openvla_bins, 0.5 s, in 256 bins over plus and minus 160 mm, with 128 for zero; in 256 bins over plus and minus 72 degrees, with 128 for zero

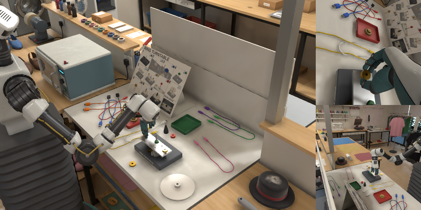R -59 137 1624, 4 84 54, -18 -52 83, 21, tips 16 28 125, 24 64 125, 6 65 125, -10 40 66, -21 40 59. Camera 1955, -5 -83 -55

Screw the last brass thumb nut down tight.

128 128 128 128 118 121 12 128 135 126 127 124 127 128 125 127 128 128 127 128 128 128
